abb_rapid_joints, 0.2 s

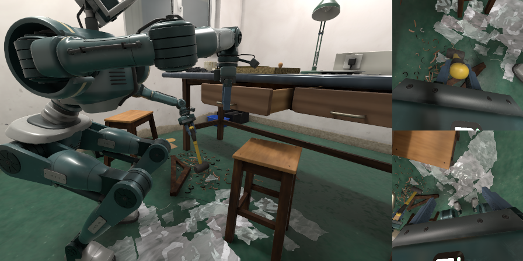R joints 94 10 -80 79 -88 101 -111, 481 6 662, 0 0 -100, 0 -100 0, 110. L joints -43 56 28 91 94 -56 -78, 303 517 377, 41 -32 -85, -73 -68 -10, 33. Torso joints 15. Camera 439 -648 768, -9 95 -31, 100 10 1
T_ROB_R: MoveAbsJ [93.8,9.9,-80.4,78.8,-88.3,100.8,-110.6], vmax, fine, tool0;
T_ROB_R: g_MoveTo 110.0;
T_ROB_L: MoveAbsJ [-43.1,55.8,28.1,90.9,94.2,-55.6,-77.9], vmax, fine, tool0;
T_ROB_L: g_MoveTo 33.0;
Set_torso [14.8];

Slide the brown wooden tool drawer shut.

T_ROB_R: MoveAbsJ [93.8,10.0,-80.4,78.9,-88.3,100.8,-110.6], vmax, fine, tool0;
T_ROB_L: MoveAbsJ [-39.4,56.2,24.8,87.7,96.7,-57.9,-84.3], vmax, fine, tool0;
T_ROB_L: g_MoveTo 0.0;
